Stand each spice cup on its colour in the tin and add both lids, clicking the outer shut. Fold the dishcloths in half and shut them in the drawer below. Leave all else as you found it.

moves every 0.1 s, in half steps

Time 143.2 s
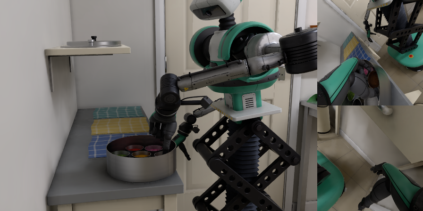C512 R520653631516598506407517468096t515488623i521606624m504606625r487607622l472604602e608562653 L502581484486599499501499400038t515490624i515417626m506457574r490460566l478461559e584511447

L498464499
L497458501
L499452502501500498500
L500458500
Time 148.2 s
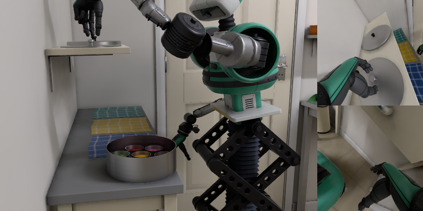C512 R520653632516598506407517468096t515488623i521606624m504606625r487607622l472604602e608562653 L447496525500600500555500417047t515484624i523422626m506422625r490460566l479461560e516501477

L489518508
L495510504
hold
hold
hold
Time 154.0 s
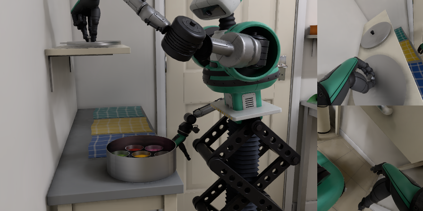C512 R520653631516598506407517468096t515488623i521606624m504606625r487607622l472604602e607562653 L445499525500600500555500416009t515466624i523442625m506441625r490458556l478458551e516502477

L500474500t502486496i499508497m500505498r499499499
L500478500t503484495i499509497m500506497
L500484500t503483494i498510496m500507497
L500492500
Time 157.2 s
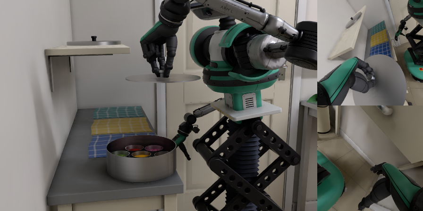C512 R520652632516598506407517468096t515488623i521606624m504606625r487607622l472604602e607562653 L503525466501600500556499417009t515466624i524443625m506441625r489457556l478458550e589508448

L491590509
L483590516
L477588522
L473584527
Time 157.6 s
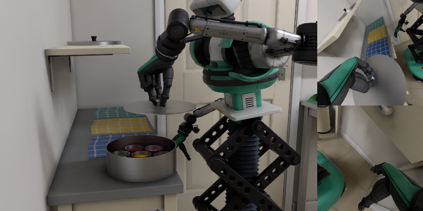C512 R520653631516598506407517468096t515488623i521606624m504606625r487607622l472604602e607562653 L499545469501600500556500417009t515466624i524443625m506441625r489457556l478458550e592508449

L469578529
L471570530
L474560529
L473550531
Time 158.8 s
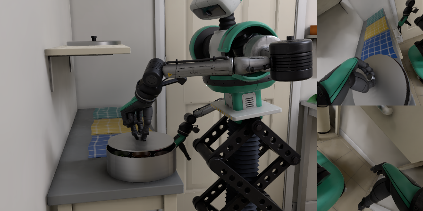C512 R520653631516598506407517468096t515488623i521606624m504606625r487607622l472604602e607562653 L485571485500600500556500417009t515466624i524443625m506441625r489457556l478458550e577516446

hold
L500500500
L500504500503500499500
L501508498504500497500
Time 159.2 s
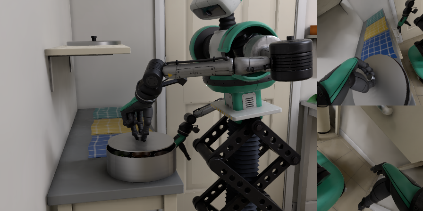C512 R520653632516598506407517468096t515488623i521606624m504606625r487607622l472604602e607562653 L485572485500600501555500417009t515466624i524443625m506441625r489457556l478458550e577516446

L501510498504500497500
L498510499
L500510500501500498500
L500510500
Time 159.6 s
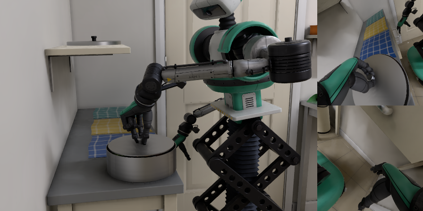C512 R520653631516598506407517468096t515488623i521606624m504606625r487607622l472604602e607562653 L485574485502600502555501417009t515466624i524443625m506441625r489457556l478458550e576516446

L500510500
L499512502
L500512500
L500510500
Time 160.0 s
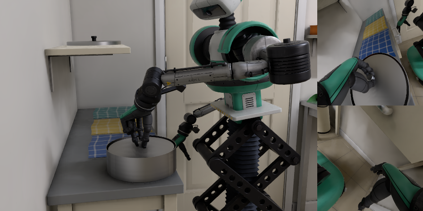C512 R520653631516598506407517468096t515488623i521606624m504606625r487607622l472604602e607562653 L485577485502600502555501417009t515466624i524443625m506441625r489457556l478458550e576517446

L500510500
L502510501
L502510501
L500510500
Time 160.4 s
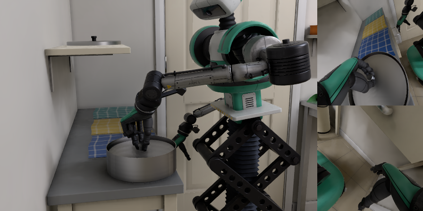C512 R520652631516598506407517468096t515488623i521606624m504606625r487607622l472604602e607562653 L485579485502600502555501417009t515466624i524443625m506441625r489457556l478458550e576517446

L500510500
L500510500
L500510500
L500508500
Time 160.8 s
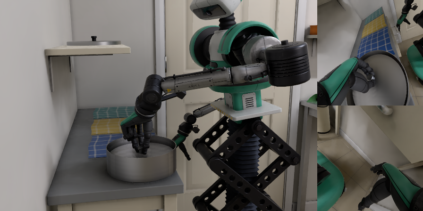C512 R520653631516598506407517468096t515488623i521606624m504606625r487607622l472604602e607562653 L485581485502600502555501417009t515466624i524443625m506441625r489457556l478458550e575518446

L500508500
L500498500
hold
hold
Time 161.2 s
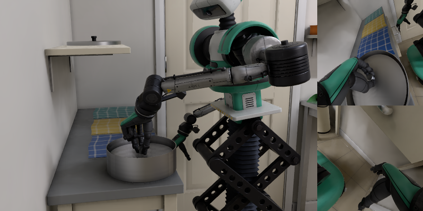C512 R520653631516598506407517468096t515488623i521606624m504606625r487607622l472604602e607562653 L485582485502600502555501417009t515466624i524443625m506441625r489457556l478458550e575518446

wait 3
L500502500t502485495i498508497m499508497
Lt501494499i499503499m500503499
L500502500t500501500i500499500m500499500
Lt500501500i500499500
Lt500502500i500498500m500498500
Lt500502500i500498500m500497500
L500498500t500506500i500493500m500494500r500500501l500500501
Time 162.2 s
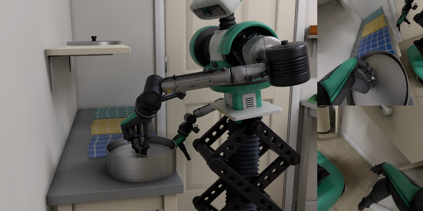C512 R520653632516598506407517468096t515488623i521606624m504606625r487607622l472604602e607562653 L485582485502600502555501417012t515468624i524441625m506439625r489457556l478458550e575518446

L500494500t500513500i500485500m500487500r500501504l500502504
L500486500t500514500i499483500m500485500r501503505l501503504
L502480501t500507500i499491500m500492500r500502506l501501503
L502474501499500502500i499498500m500499500r500501503l501502503
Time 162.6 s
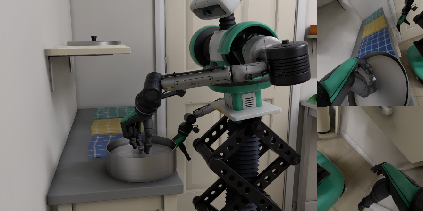C512 R520653631516598506407517468096t515488623i521606624m504606625r487607622l472604602e607562653 L485580485502600502555501417040t515480624i524425625m506425625r490460560l478460554e576517446

L500470500i500502500r500500502l501502503
L500464500496500503500r500500502l501501503
L499460502r500500502
L499472502r500500502
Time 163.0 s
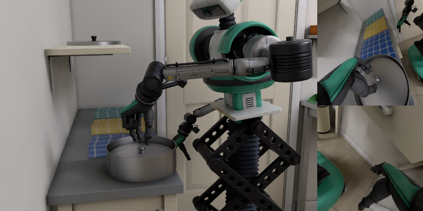C512 R520652631516598506407517468096t515488623i521606624m504606625r487607622l472604602e607562653 L485572485500600500555500417039t515480624i524426625m506426625r490460564l479462558e577516446

L500490500r500500502l500500501
Ll500500501
hold
L501496498t500503500i500497500m500497500l500499501
L509482496
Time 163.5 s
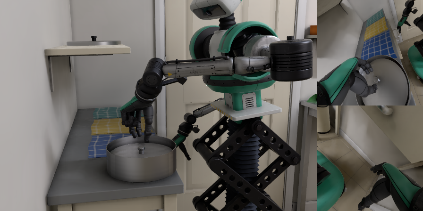C512 R520653631516598506407517468096t515488623i521606624m504606625r487607622l472604602e607562653 L485571485500600500555500417039t515480624i524426625m506426625r490460566l479461559e577516446

L518462491499500502500
L529438488
L535418484
L533410488
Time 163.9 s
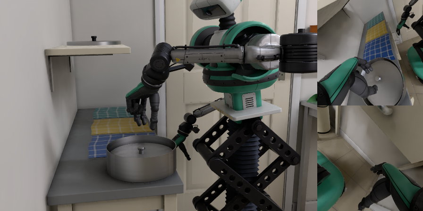C512 R520652631516598506407517468096t515488623i521606624m504606625r487607622l472604602e607562653 L491559482499600500555500417044t515483624i524423625m506423625r490460566l479461560e584511447

L527408491
L521406495
L516404499
L512400504
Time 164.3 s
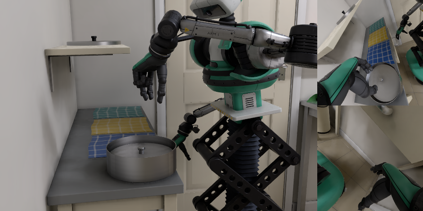C512 R520653632516598506407517468096t515488623i521606624m504606625r487607622l472604602e607562653 L496539481499600500555500416045t515483624i524423625m506423625r490460566l479461560e587509448

L510396507
L509396509
L507398513
L504406513
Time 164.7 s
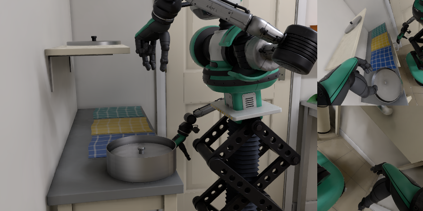C512 R520652631516598506407517468096t515488623i521606624m504606625r487607622l472604602e607562653 L498518483499600500555500416045t515483624i524423625m506423625r490460566l479461560e579510446

L501414516
L492424521e426500500
L481430529
L465436543
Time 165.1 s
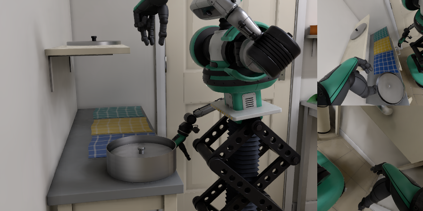C512 R520652631516598506407517468096t515488623i521606624m504606625r487607622l472604602e607562653 L497501487500600500555500416045t515483624i524423625m506423625r490460566l479461560e564511447

L449440557
L435446570
L430452576
L432466580
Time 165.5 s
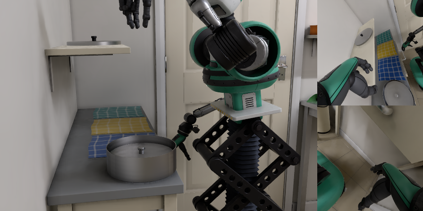C512 R520653631516598506407517468096t515488623i521606624m504606625r487607622l472604602e607562653 L485489501500600499555499416045t515483624i524423625m506423625r490460566l479461560e541506455

L440478579501498503500e435468543
L445488577501494503500
L451494578501492503500
L453500584500492500500
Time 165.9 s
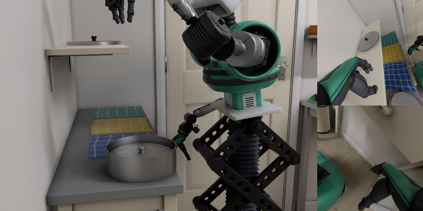C512 R520652632516598506407517468096t515488623i521606624m504606625r487607622l472604602e607562653 L474486515500600500557500418045t515483624i524423625m506423625r490460566l479461560e528500464

L454500586500492500500
L456498592501492503500
L457498593501492503500
L458498591501492503500e464476553
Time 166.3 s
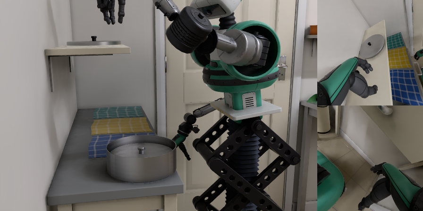C512 R520653632516598506407517468096t515488623i521606624m504606625r487607622l472604602e607562653 L463486536500600499562500422045t515483624i524423625m506423625r490460566l479461560e518497475

L458500591499490502500e468474558
L460498587499490502500e472474560
L459500585502492501500
L459500580502494501500
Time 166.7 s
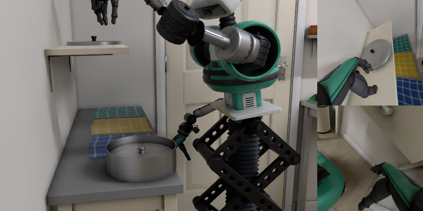C512 R520653632516598506407517468096t515488623i521606624m504606625r487607622l472604602e607562653 L455486555500600499567499426045t515483624i524423625m506423625r490460566l479461560e512491488

L459500576501494503500
L460504574
L459506571
L458510569
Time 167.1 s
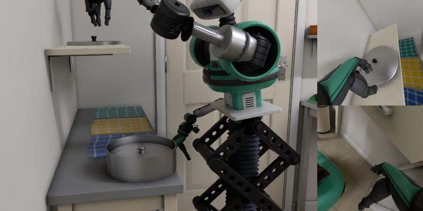C512 R520652632516598506407517468096t515488623i521606624m504606625r487607622l472604602e607562653 L446486571500600499569500427045t515483624i524423625m506423625r490460566l479461560e508488503

L460514565
L467514557
L472516546e499486551
L477520536e503486533
